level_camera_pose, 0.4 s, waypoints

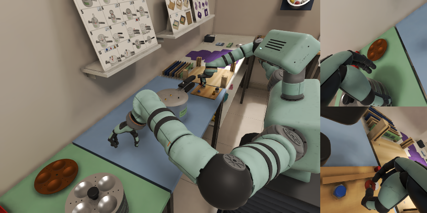R 274 640 1188, 0 100 -1, -11 1 99, 8, tips 15 24 90, 15 53 92, 5 37 55. L -145 468 464, 0 100 0, 99 0 -11, 59, tips 12 -4 104, 18 -75 105, 3 -76 105. Base. Camera 685, -3 56 83, 100 5 0
R568660547500600499489501599008t500500500i500500500m500500500 L464617366500600500599500489059t500500500i500500500m500500500 B500500500

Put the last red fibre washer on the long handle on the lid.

R557627535500600499470500596000t500504498i500496498
